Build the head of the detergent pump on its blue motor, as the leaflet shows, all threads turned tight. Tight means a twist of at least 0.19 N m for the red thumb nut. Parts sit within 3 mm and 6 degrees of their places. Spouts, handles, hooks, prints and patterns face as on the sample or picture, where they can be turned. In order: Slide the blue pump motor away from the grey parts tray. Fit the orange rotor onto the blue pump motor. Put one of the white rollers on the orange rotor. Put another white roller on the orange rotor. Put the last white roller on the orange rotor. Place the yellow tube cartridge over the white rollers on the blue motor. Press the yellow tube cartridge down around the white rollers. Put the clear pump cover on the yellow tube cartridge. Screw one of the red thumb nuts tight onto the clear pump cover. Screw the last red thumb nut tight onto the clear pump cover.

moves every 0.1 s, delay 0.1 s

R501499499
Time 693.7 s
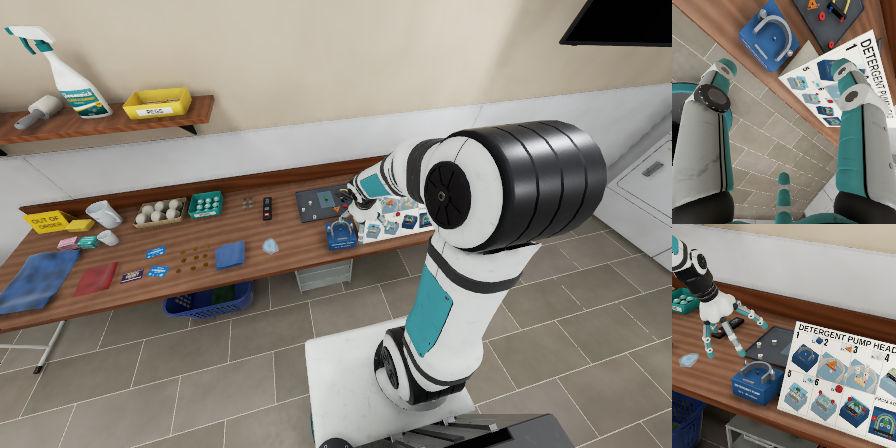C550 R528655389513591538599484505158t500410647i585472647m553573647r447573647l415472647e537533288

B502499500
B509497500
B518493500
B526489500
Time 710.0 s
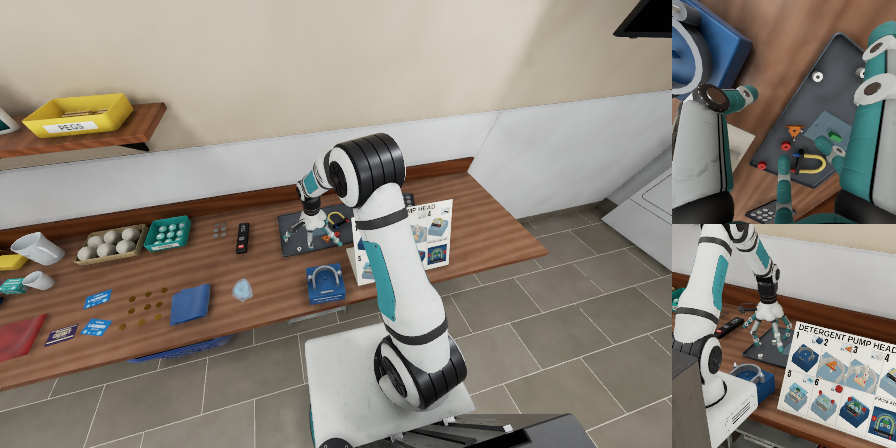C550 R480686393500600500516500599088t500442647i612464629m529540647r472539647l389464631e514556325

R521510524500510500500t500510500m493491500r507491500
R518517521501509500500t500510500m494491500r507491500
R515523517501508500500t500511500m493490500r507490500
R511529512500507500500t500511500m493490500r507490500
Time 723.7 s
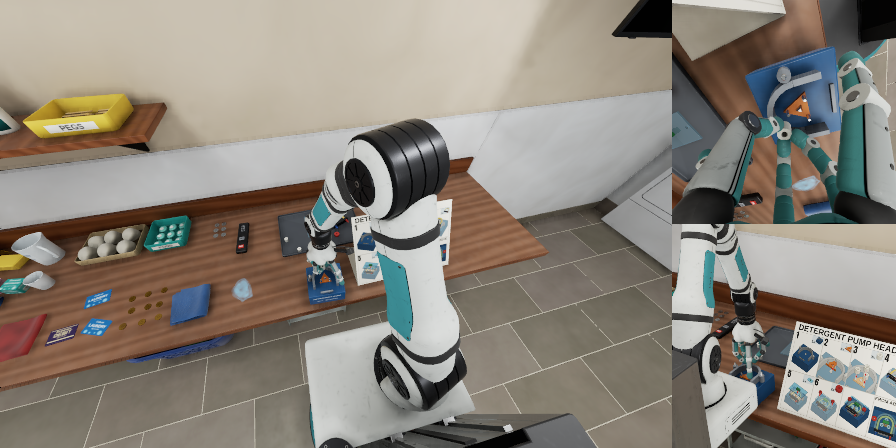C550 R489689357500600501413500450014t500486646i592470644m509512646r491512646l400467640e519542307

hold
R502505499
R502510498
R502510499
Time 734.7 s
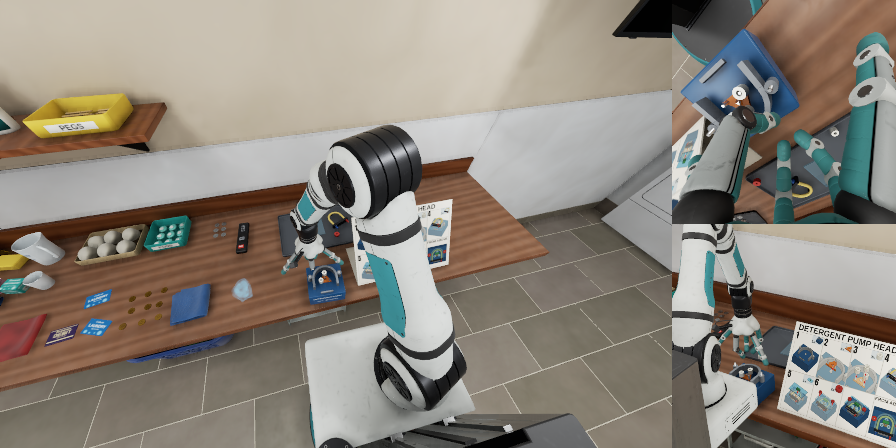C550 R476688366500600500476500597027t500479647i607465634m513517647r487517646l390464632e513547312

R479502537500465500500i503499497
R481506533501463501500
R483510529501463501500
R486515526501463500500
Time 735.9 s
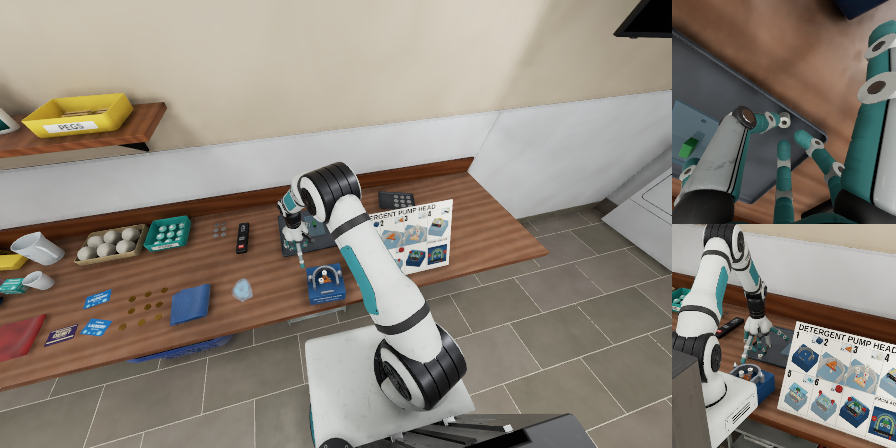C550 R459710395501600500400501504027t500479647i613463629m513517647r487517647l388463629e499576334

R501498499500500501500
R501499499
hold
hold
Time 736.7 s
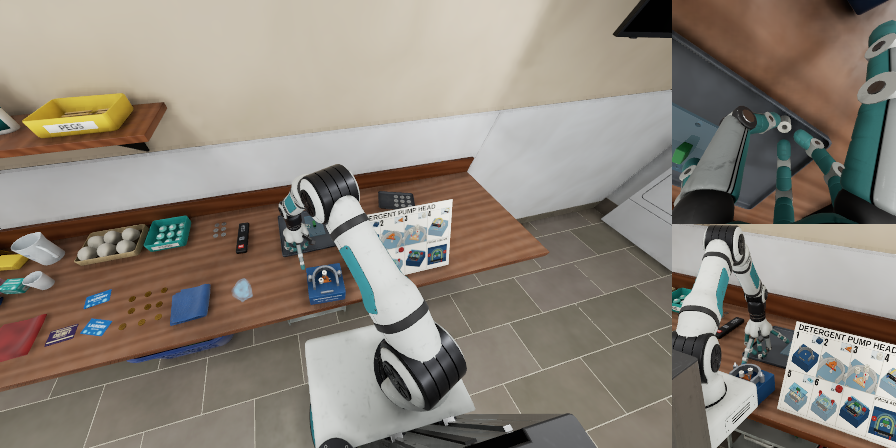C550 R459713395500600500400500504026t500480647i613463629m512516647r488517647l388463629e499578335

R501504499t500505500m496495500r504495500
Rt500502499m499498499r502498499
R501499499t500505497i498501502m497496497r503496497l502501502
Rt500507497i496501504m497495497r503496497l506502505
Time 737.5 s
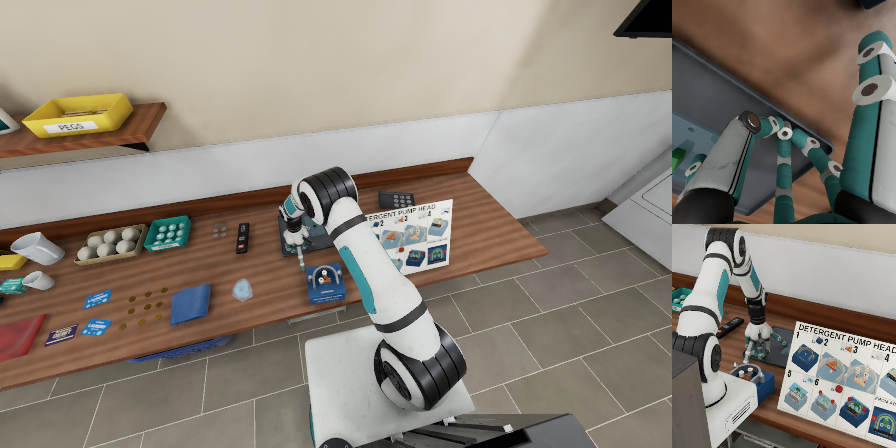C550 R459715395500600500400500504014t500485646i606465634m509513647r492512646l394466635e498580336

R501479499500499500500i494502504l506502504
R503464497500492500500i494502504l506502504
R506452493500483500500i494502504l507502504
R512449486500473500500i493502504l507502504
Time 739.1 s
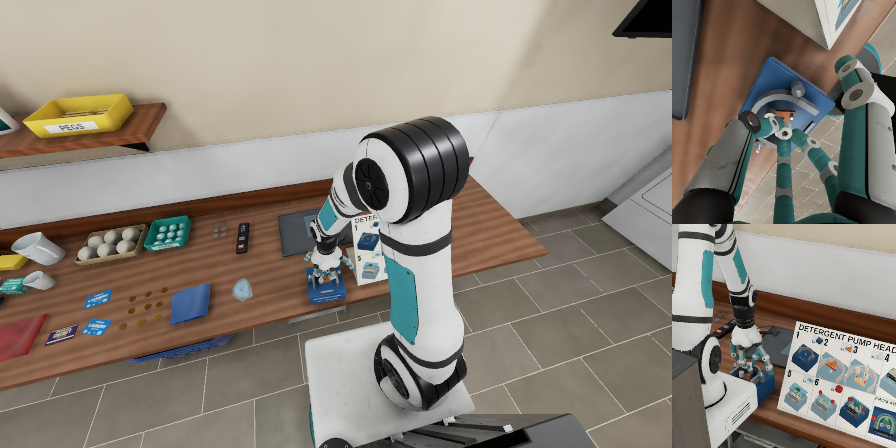C550 R494688351499600500483500401014t500485646i589471645m509512646r492511646l411471645e522540303

R503503497t500505498m497496498r501498499
Ri501500500
R501499499m497495497l499500500
Rt500505497
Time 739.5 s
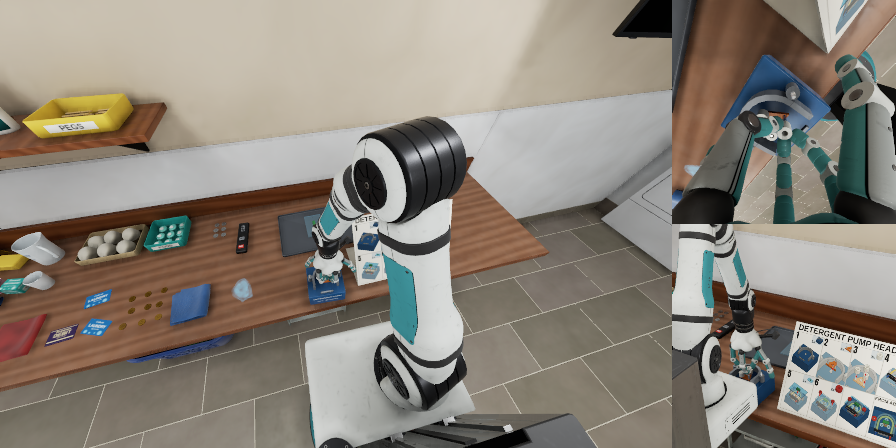C550 R495690349501600500489500401014t500485646i590471645m509513647r491512646l411471645e521540304

R501503499
R500508499
R500509499
R501507499
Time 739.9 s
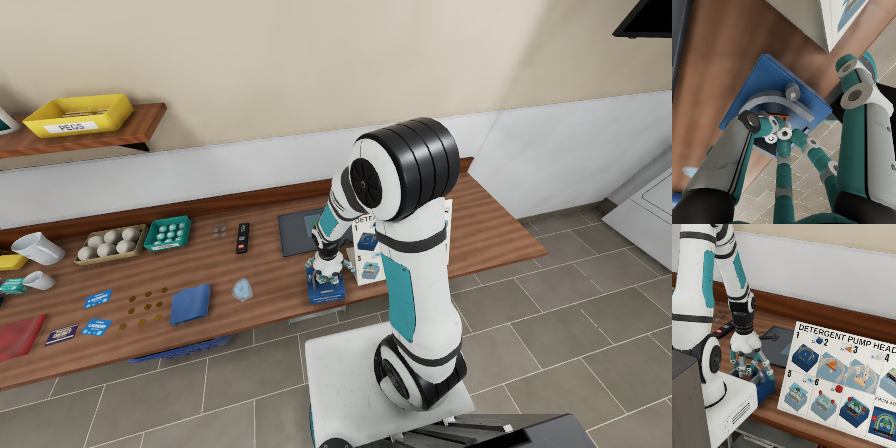C550 R495692349501600500488500401014t500485646i590471645m509512646r491512646l410471645e521541305

R501506500
R501506499
R502506499
R502506499
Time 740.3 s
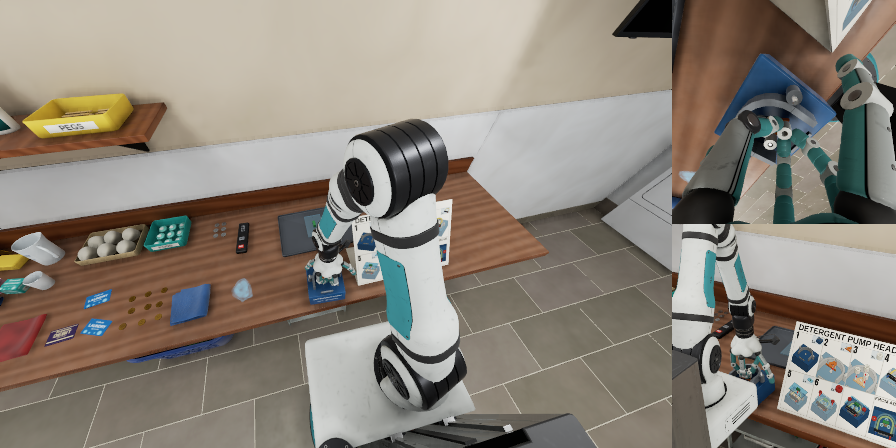C550 R495695349501600500488500401014t500485646i590471645m509512646r491512646l410471645e519543307

R501504499
R501501499
hold
hold
Rt500503498m498497498r501499499
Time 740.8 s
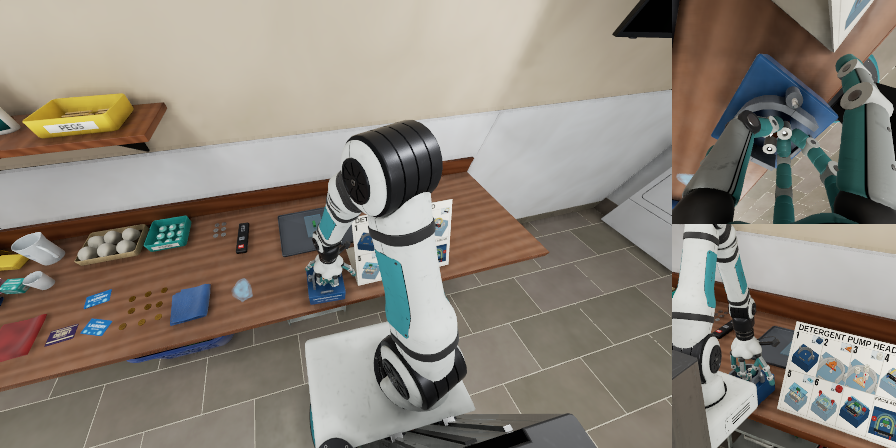C550 R495697349501600500488500401014t500485646i590471645m509512646r491512646l410471645e518543309

Rt500501500m500499500r500499500
Rt500499500m500501500r500501500
Rm500501500r499501500
Rt500499500m501501500
Rt500499500r499501500
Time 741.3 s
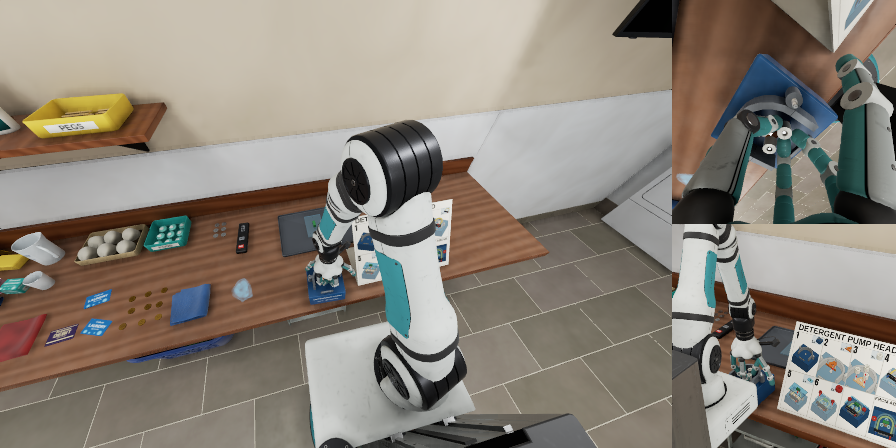C550 R495697349501600500488500401017t500484646i590471645m509514647r491513646l410471645e518543309

Rt500498500m502502500r499502500
Ri504499498r499502500l496499498
Rt500498500i512496493r499502500l487496492
Ri516495490l484495489
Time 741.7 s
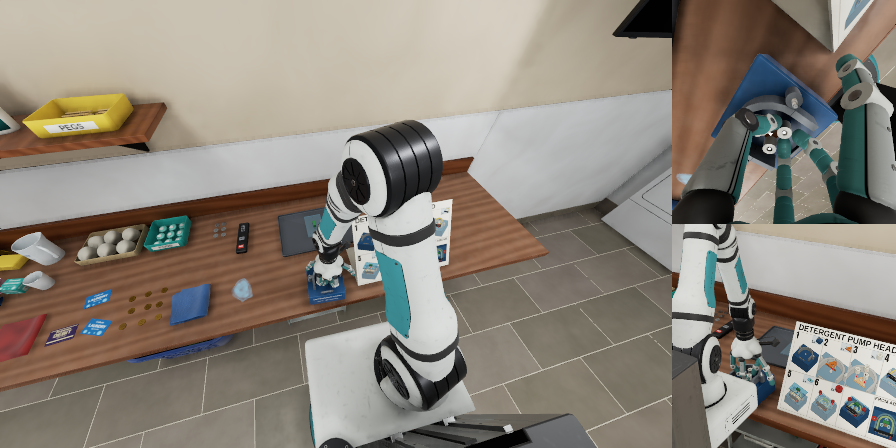C550 R495697349501600500488500401021t500482646i591471644m511515647r490514646l409470645e518543309

R501495499i515495490l485495489
R501485500500501500500i510496492r499501501l489496492
R498476507500507500500i507497494l493498494
R489474523500518500500l497499497
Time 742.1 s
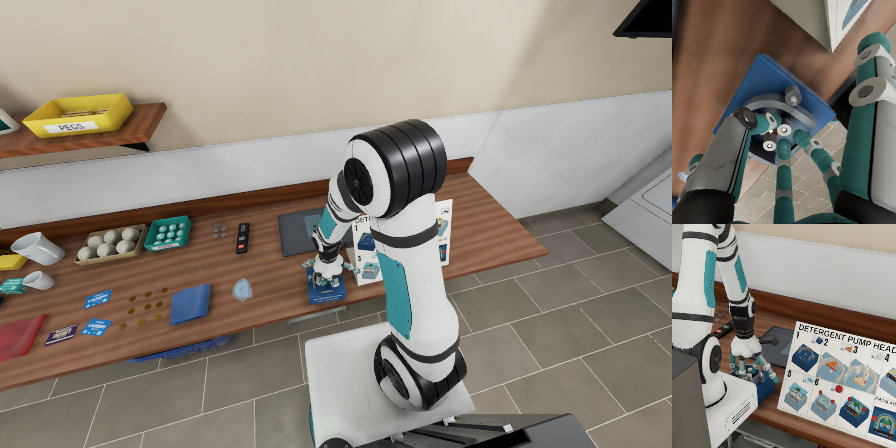C550 R495694349501600500488500401023t500481646i608465634m512516647r489515646l391464632e520542307

R481478539500525500500i503499497l498499498
R477486549500525500500l498499498
R476493553500525500500l496499496
R477498555500529501500l498500498
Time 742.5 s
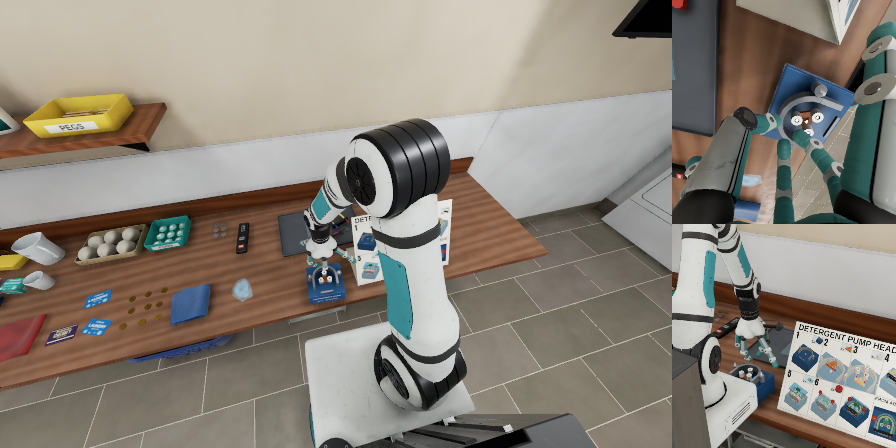C550 R487685364501600500458500409024t500481646i612463630m512516647r488516647l389464631e519543309

R482499555501533501500
R489499554501536500500
R497499552501539500500
R507499551501540501500
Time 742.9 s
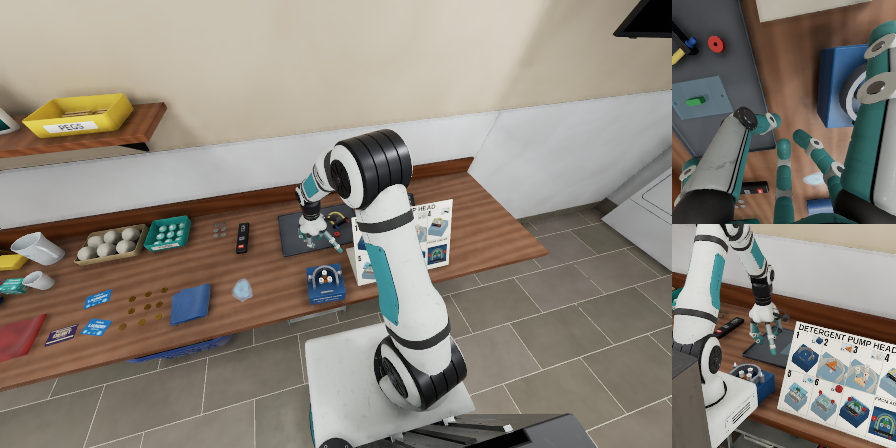C550 R479685388501600499421500439024t500481646i612463629m512516647r488516647l387464629e514553322

R516499550501540501500
R525499548501540500500
R532500546501539500500
R538502545501538500500
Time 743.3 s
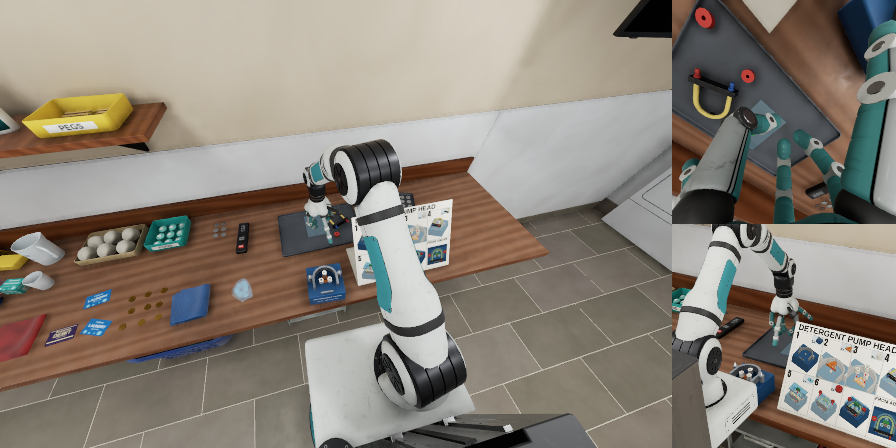C550 R485685410500600499400500495024t500481646i612463629m512516647r488516647l387464629e516563333

R539509542501538500500
R537520538501538500500
R532531532501536500500
R523541523501531500500
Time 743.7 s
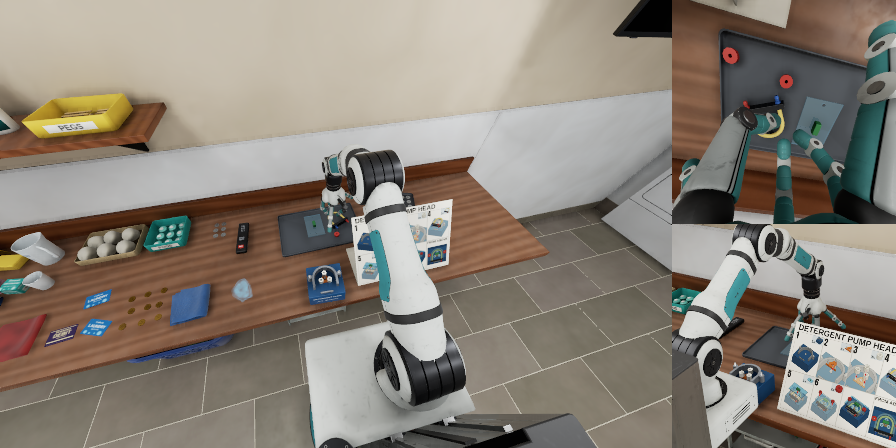C550 R500690428500600500414500550024t500481646i612463629m512516647r488516647l387464629e522575343

R514543514501522500500
R506535506501512500500
R502522501501505500500
R501509499501502500500
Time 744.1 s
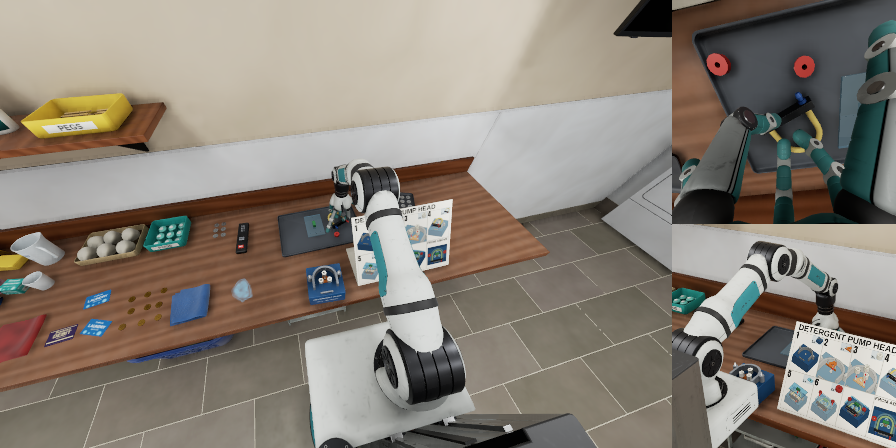C550 R507707436500600499436501577024t500481646i612463629m512516647r488516647l387464629e524590351

hold
hold
R500505499500500500500
R499511499500501500500t500501500m499498500r502498500
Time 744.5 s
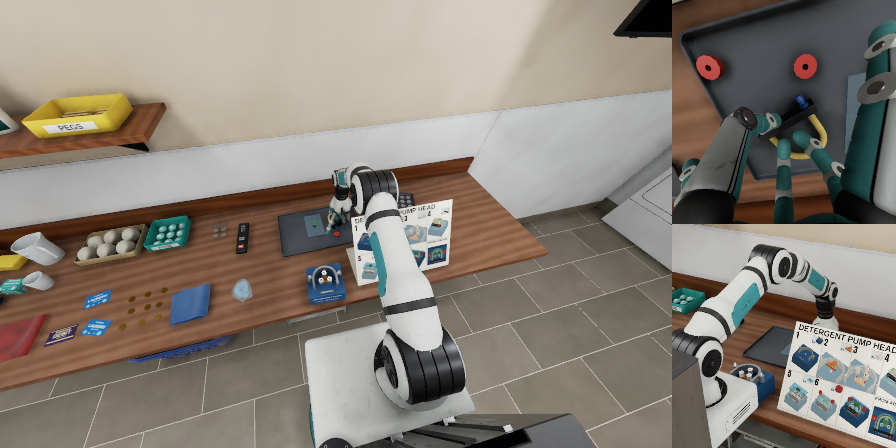C550 R507709436500600500437500578024t500481646i612463629m512516647r488516647l387464629e524591352

R499511499t500505500m497496500r503495500
R500506499m497496500r504495500
R501502499t500505500m497495499r504495499
Rt500505500m497495499r504495499
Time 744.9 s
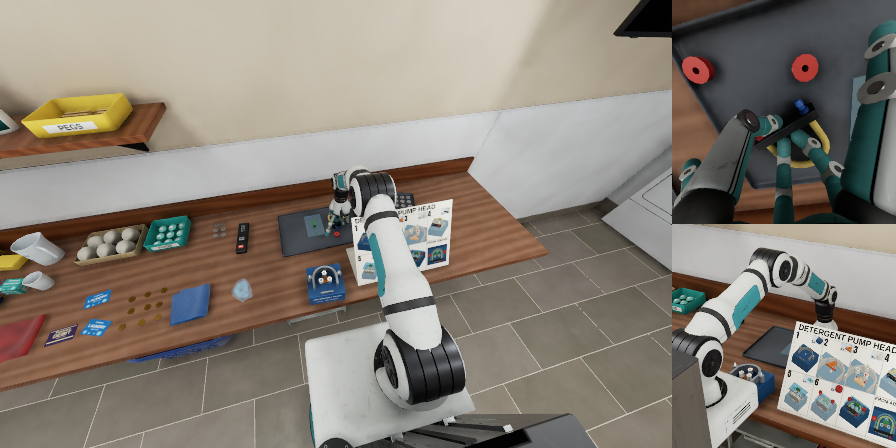C550 R506714436500600500438500579016t500484646i612463629m510513647r491513647l387464629e524594352

Rt500499500m498497500r501499499
Rt500505497i499501502m497496497r503495497l502500502
Rt500512492i496501504m494492493r506491493l506502505
Rt500517489i494502505m492489491r508488491
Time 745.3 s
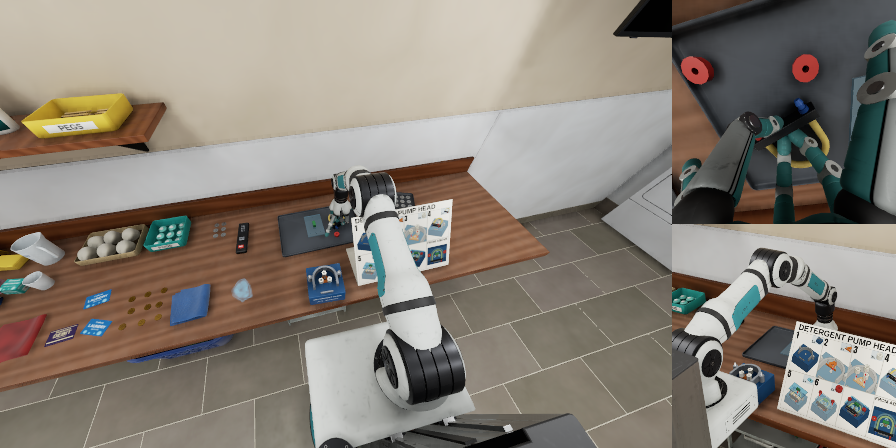C550 R506714436500600500438500579011t500485647i613463629m508511647r493511647l387464629e524594352

Rt500515490i494502505l506502505
Rt500514491i494502505m493490493r507489493l506502505
R501497499i494502505l506502505
R501488499i494502504l506502504
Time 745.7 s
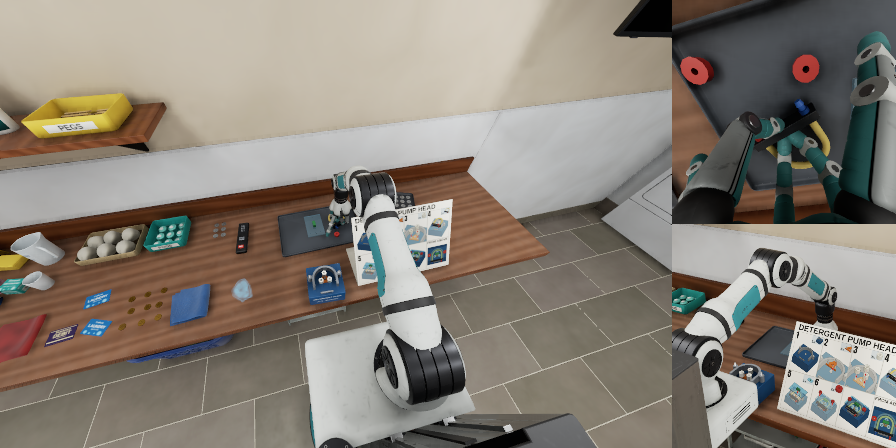C550 R506714436500600500438500579009t500487645i606466635m507510646r494510646l395466635e524594352

R500477499i494502504m494489493l506502504
R498463497500502501500i494502504r506488492l507502504
R496453493500503501500i493502504l507502504
R489449485500505500500
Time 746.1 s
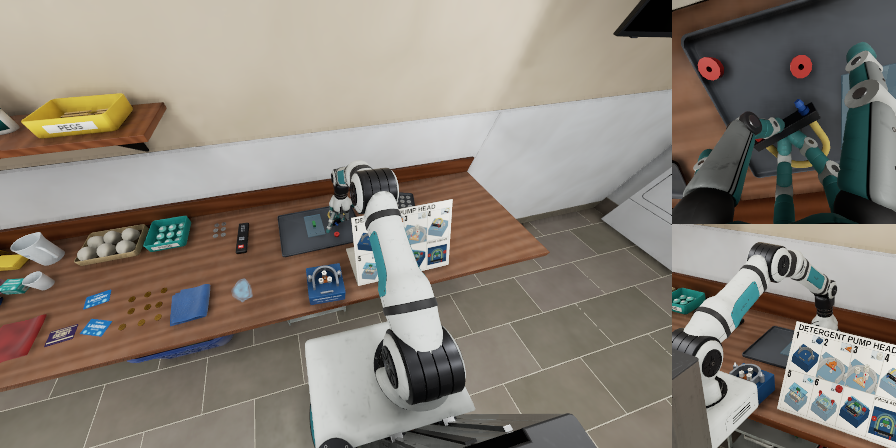C550 R506705435500600500439500579009t500487645i599468640m507510646r494510646l402468641e524588350

R481454476500506500500i495502502l505501503
R474464467499507500500i496502502r506488493l504501502
R470475462499507500500i496501502
R466486458499507500500
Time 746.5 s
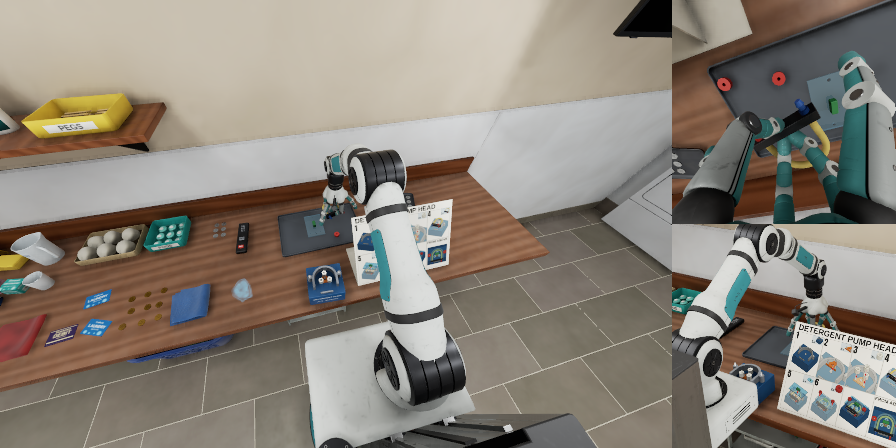C550 R498686426500600500446499584009t500487645i592470644m507510646r494510646l409470644e522571341

R465493456500507500500
R469497453500508500500
R474498450499508500500
R480499447499508501500
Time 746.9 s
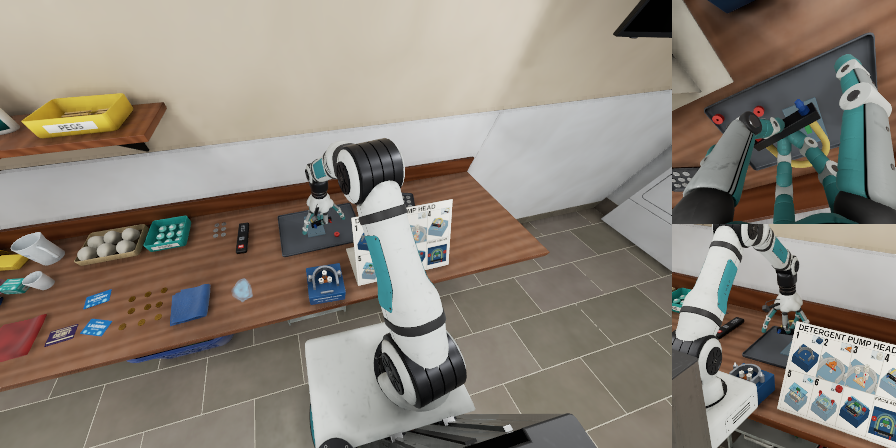C550 R484682407500600501456500590009t500487645i589471645m507510646r494510646l410471645e516560330

R487499445500508501500
R496499444500508500500
R504499444499507500500
R512499444499507501500
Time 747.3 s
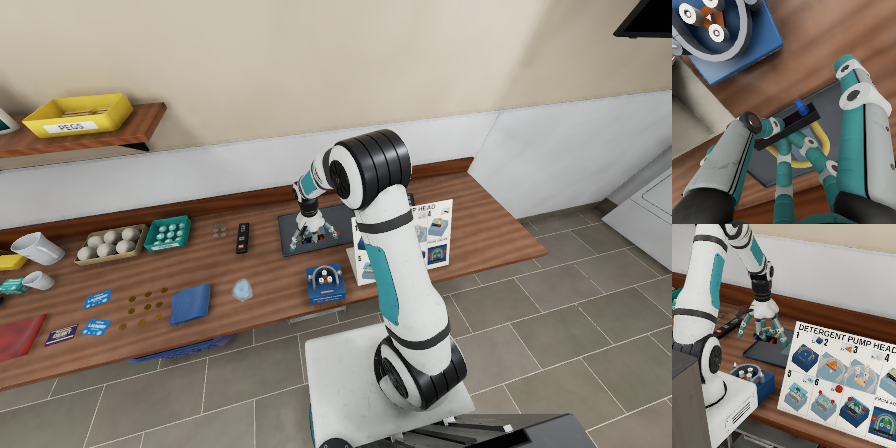C550 R477682384500600501467499594009t500487645i589471645m507510646r494510646l410471645e514550318

R518499445500506501500
R522500446500505500500
R523501448499504500500m495489493r505487492l501500500
R522504450499504500500
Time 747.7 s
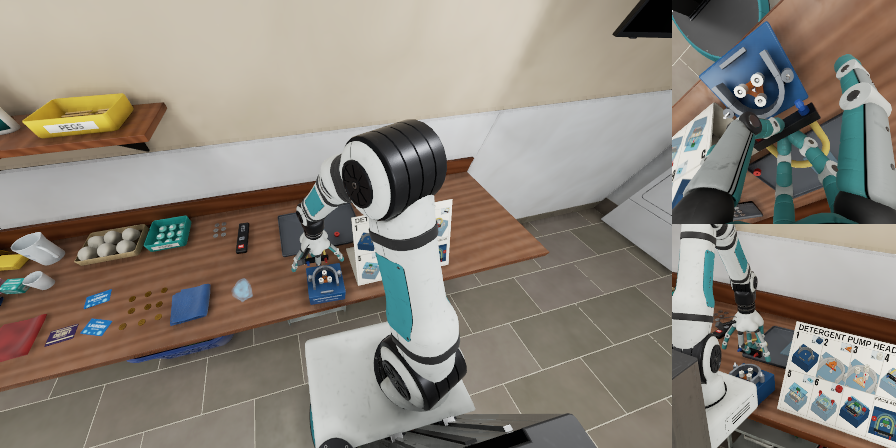C550 R484683360500600501476499597009t500487645i589471645m507510646r494510646l410471645e519541305

R520507455499504500500
R515510468499503500500
R509511481499502500500
R504508492
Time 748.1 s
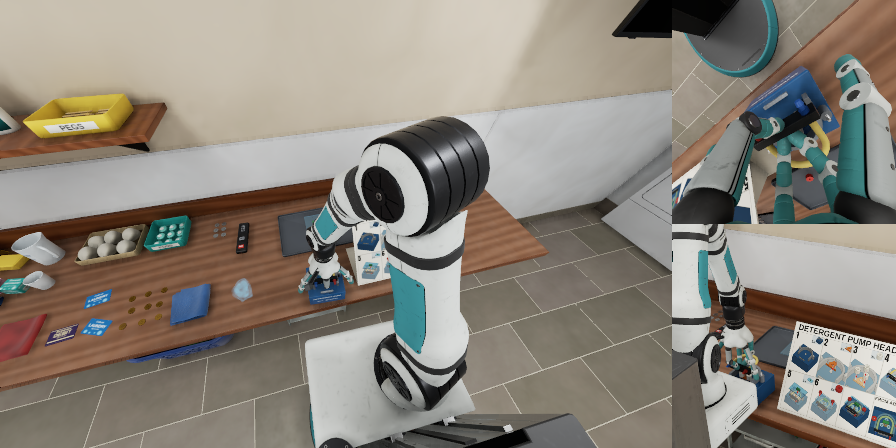C549 R492686342500600500481500598009t500487645i589471645m507510646r493510646l411471645e523537297

hold
hold
hold
R501503500499499499500
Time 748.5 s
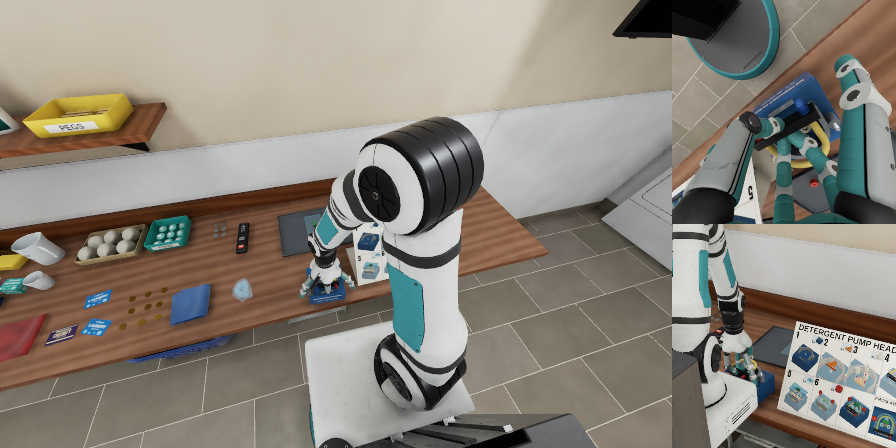C550 R493688340500600500482500598009t500487645i589471645m507510645r493510646l411471645e522538298

R501508501498499498500
R501509500498499499500
R501506499
R502503499
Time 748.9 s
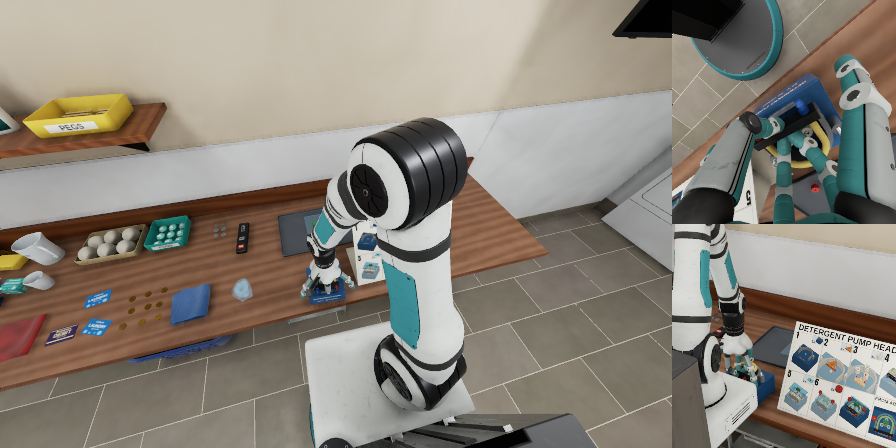C550 R493691340502600497481503598009t500487645i589471645m507510646r493510646l411471645e520539301

R501503500
R501503502
R500502502
R501503501
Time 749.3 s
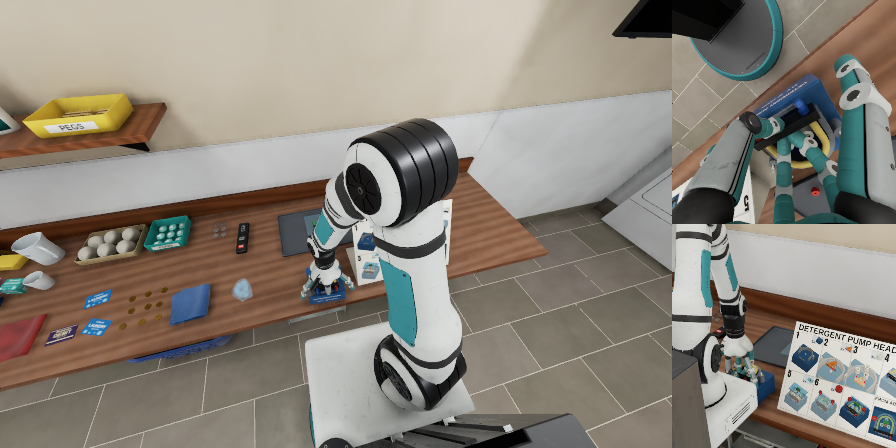C550 R493693341501600497481503598009t500487645i589471645m507510645r493510646l411471645e519540303

R501503500
hold
R501500499
hold
hold
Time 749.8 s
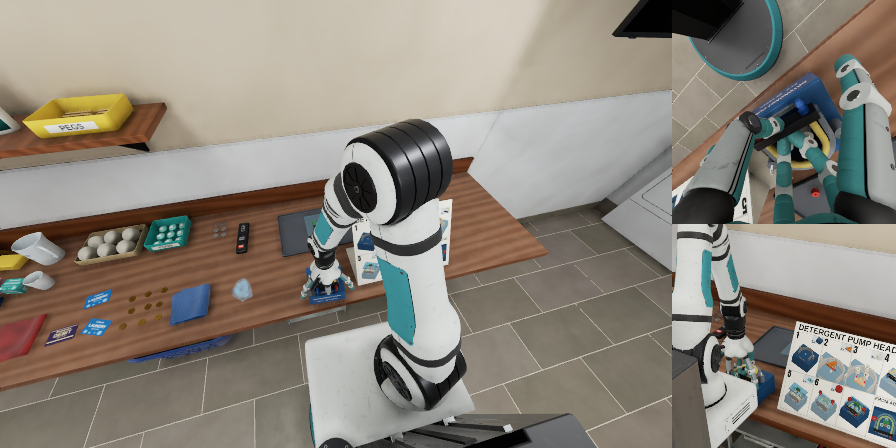C550 R493694341501600497481503598009t500487645i589471645m507510645r493509646l411471645e518541304

Rt500508496m498494497r502493497
Rt500500501m500499500r500499500
Rt500499500m500501500r500501500
Rr500501499
Rt500500499m501501500r499501500
Rt500499499
